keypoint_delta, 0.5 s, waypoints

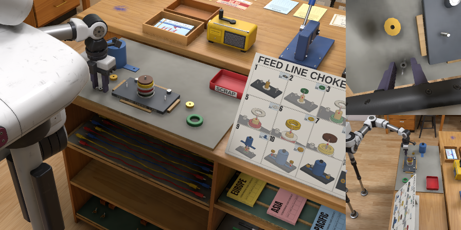R -227 901 1288, 0 100 1, 86 0 -51, 32. Base. Camera 929, 1 62 78, 100 -2 0

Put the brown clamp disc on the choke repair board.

R511430497473500517528500484 B500500500
